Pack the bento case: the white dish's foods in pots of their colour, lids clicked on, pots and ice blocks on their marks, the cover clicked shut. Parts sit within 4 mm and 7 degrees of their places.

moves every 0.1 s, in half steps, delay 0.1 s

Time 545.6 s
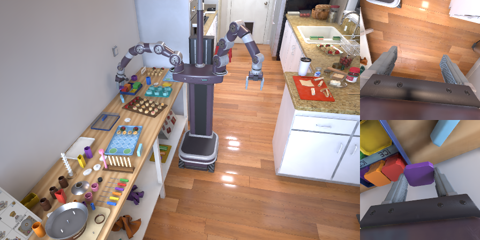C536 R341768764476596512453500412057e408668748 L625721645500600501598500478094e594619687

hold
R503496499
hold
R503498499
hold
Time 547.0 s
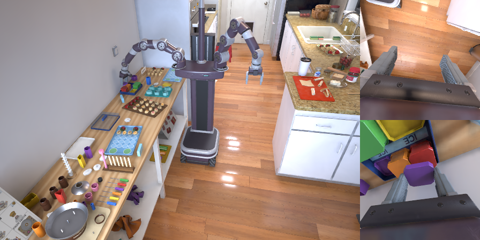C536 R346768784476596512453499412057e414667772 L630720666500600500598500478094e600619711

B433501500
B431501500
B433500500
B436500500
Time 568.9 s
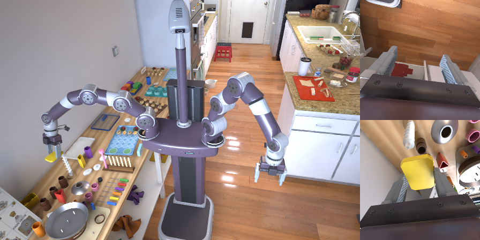C536 R308735496488596475590499455057e376648512 L588721428500600501598500479094e555619467

B557495500
B553495500
B547495500
B542496500
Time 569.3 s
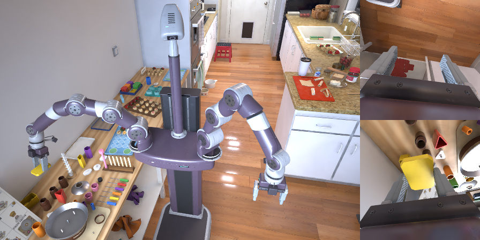C536 R300735468488596475590499456057e369648488 L579721401500600501598500479094e548619444

B537497500
B532497500
B526497500
B520498500
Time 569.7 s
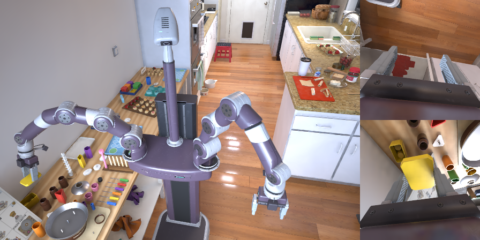C536 R296735455488596475590499456057e364648472 L575720388500600501598500479094e543619428

B515499500
B508499500
hold
hold
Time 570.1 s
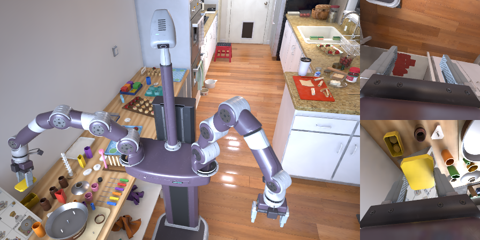C536 R293735446488596475590499456057e362648466 L572721379500600501598500479094e541619422

hold
hold
hold
R512536496
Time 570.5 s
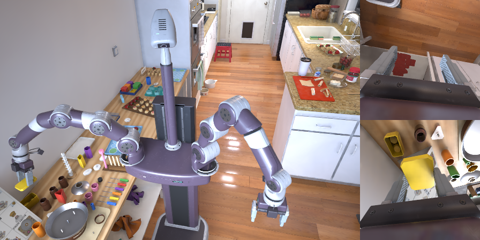C536 R293735447488596475590499456057e362648466 L572720380500600500598500479094e541619422

R525576495
R531592494
R531590494502502501500
R531590494
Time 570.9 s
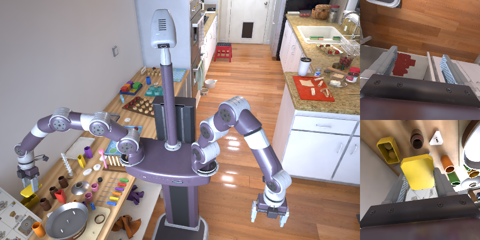C536 R297748446488596475590499456057e360652465 L572721380500600501598500479094e541619422

R529586493
R519552496
hold
hold
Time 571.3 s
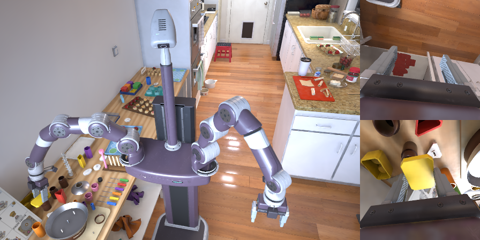C536 R302764445488596476589500455057e358659464 L572721380500600501598500479094e541619422

R502498501
B500499500
B500492497
B501482494
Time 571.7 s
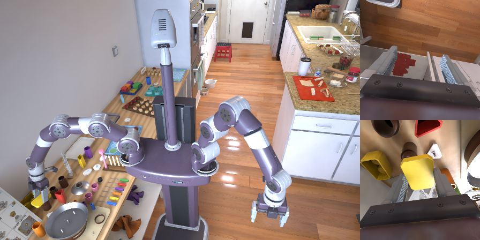C536 R303765445488596476589500455057e358659464 L572721380500600501598500479094e541619422

B501478493
B501485495
R499500502
hold
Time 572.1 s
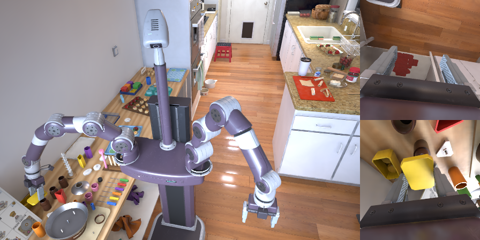C536 R294766449488596476588499453057e351659467 L562720380500600500597500477094e533619422

hold
hold
hold
hold
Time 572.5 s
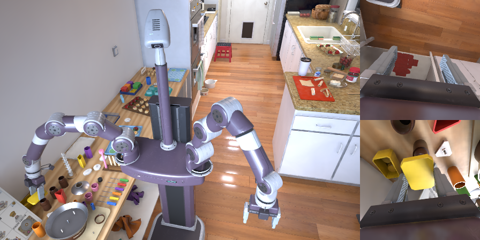C536 R296764449487596476588500453057e351659467 L565721379499600501597501477094e533619422

hold
hold
hold
R465508505
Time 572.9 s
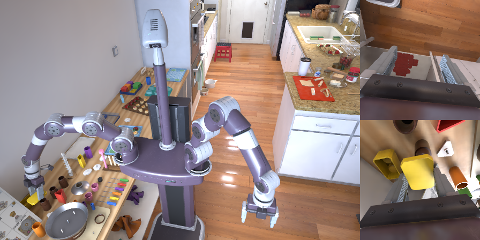C536 R295765449488596476588500453057e351659467 L563720379500600500597500477094e533619422

R433520510500498500500
R447518510
R479506505
hold
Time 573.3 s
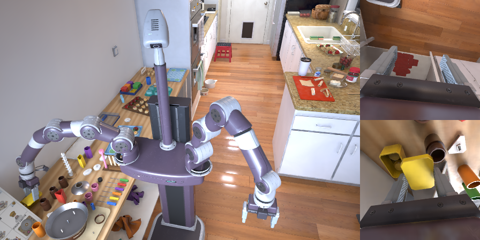C536 R286768450489596476589499454057e346668468 L563720379500600501597500477094e533619422

hold
hold
R500500500
R478506511
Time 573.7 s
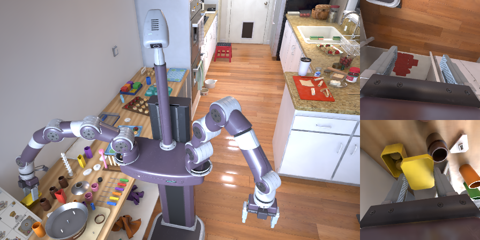C536 R286768450488596476589500454057e346668468 L564721379500600501597500477094e533619422

R443514531
R430526539
R445540530502502501500
R470544519
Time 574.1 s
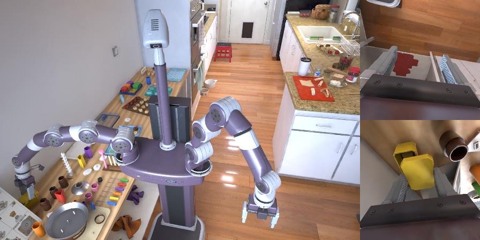C536 R276771455489596476589499454057e342680471 L564721379500600501597500477094e533619422

R490534508
R499524502
R503522499
R500522500
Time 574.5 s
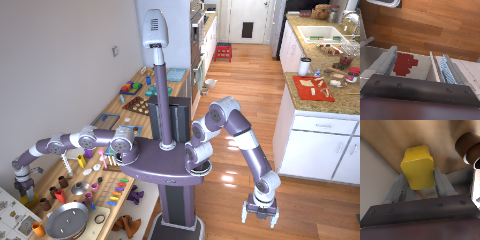C536 R272779457488596477589500454057e341692472 L563721379500600501597500477094e533619422

R502524501
R502530501
hold
hold
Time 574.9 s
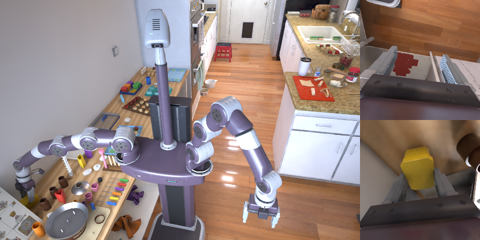C536 R272780457487596476589500454058e341696472 L565721379500600500597501477094e533619422

hold
hold
R500482500
R502436504500504500500
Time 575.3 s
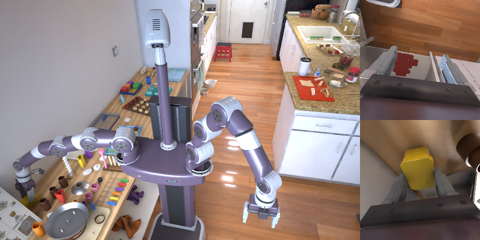C536 R272780457488596476589500454057e341696472 L564721379500600501597500477094e533619422

R504398522499526502500
R520392545498552499500
R528394555498564499500
R527400560500566500500
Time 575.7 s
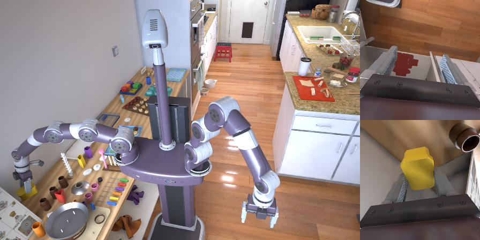C536 R273762463481596480574500433057e343674474 L563720379500600501597500477094e533619422

R529418571501566498500
R533434583499568497500
R538458596498568499500
R544476605500568500500
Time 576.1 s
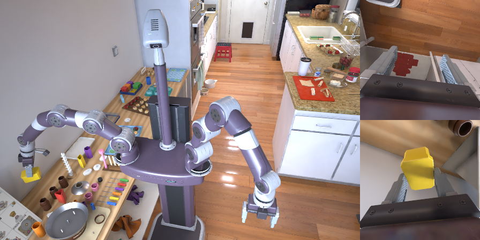C536 R278747476475596489539500408057e351654478 L564720379500600501597500477094e533619422

R546490609500568500500
R548494608500568500500
R548498608501568498500
R548498608501568498500
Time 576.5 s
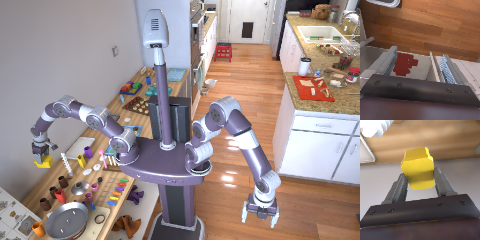C536 R288745502472596504484499401057e357647486 L564720379500600500597500477094e533619422

R548498608500566500500
R548496608500568500500
R548496608500568500500
R550496607502568501500
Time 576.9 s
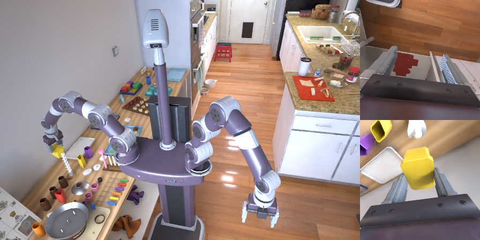C536 R297745525478596516439499421057e361646494 L564720379500600500597500477094e533619422

R550496607503568499500
R551496605501568498500
R550496604500568500500
R550498604502568501500
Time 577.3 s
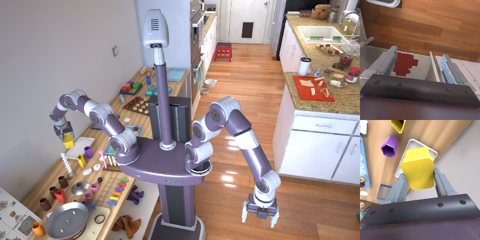C536 R307745547489596524409500459057e363649504 L564720380500600500597500477094e533619422

R551504603503566499500
R549514599502566501500
R539546578502558501500
R529574554502546501500
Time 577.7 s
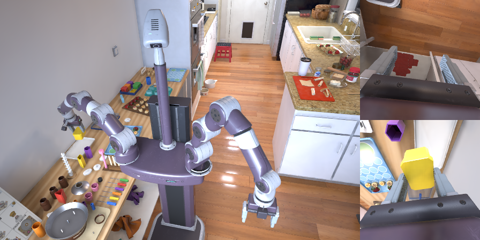C536 R316746566500596527400499500057e364656514 L564720380500600500597500477094e533619422

R515556527503526499500
R506520509503510499500
hold
hold
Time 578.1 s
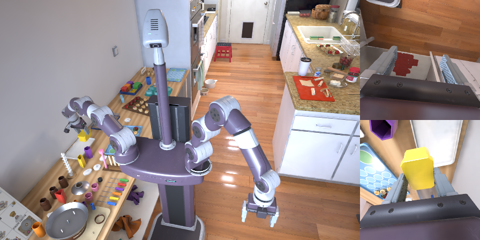C536 R319757574506596527402500522057e362667520 L563720380500600500597500477094e533619422

hold
hold
hold
B498500500
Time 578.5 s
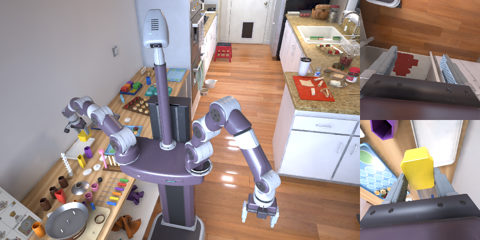C536 R319757574506596527402500522057e362667520 L564720380500600500597500477094e533619422

B494500500
B488500500
R502498501 B483500500
B477500500
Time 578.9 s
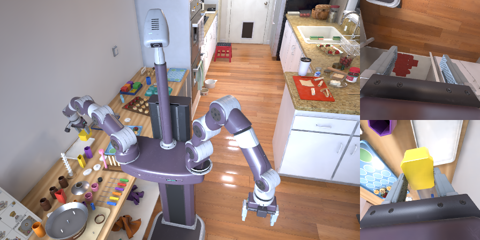C536 R320757576506596527402500522057e363667522 L564721381500600501597500477094e533619424

B472500500
B467499500
B463499500
B459500500
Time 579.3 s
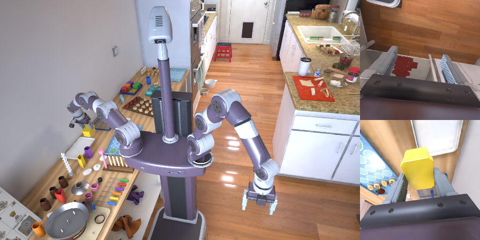C536 R322757589506596527402500522057e365667533 L567721395500600501597500477094e536619435

B454500500
B449500500
B446499500
B443499499
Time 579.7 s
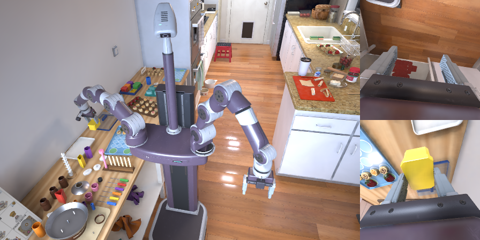C536 R326757606506596527402500522057e370667552 L571721412500600501597500477094e540619454

B439499499
B436500500
B434500500
B432500500
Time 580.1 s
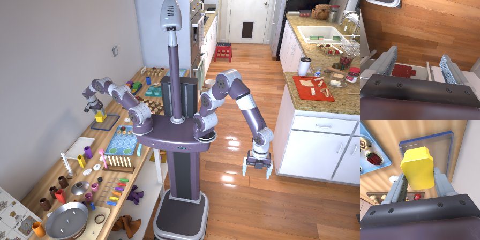C536 R333757635506596527402500522057e375667578 L577720441500600500597500477094e546619480

B430499500
B429499500
B428499500
B427500500
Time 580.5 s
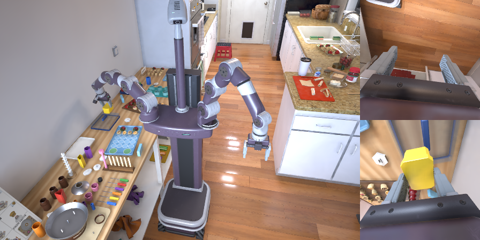C536 R339757665506596527402500522057e382667607 L584720470500600500597500477094e552619509

B427500500
B427500500
B427499500
B430499499
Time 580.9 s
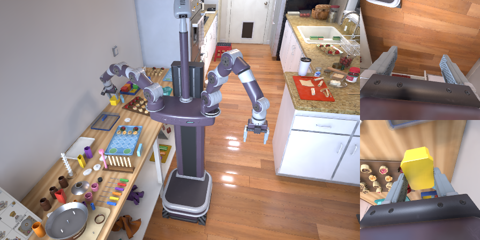C536 R346757691506596527402500522057e389667637 L590720497500600500597500477094e559619539

B431499499
B433499500
B435500500
B438500500
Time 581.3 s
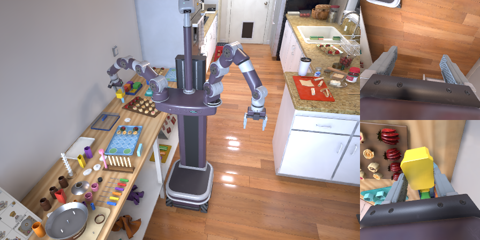C536 R353757724506596527402500522057e395667667 L597720530500600500597500477094e566619569

B441500500
B444499500
B448499500
B452499500
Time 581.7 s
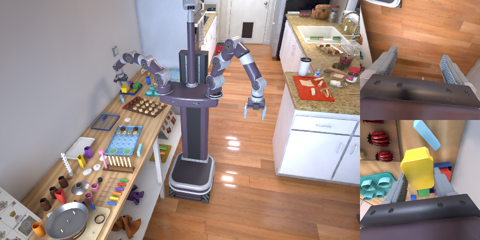C536 R359757749506596527403500522057e401667692 L603720554500600500597500477094e571619594

B456500500
B460500500
B465500500
B469500500
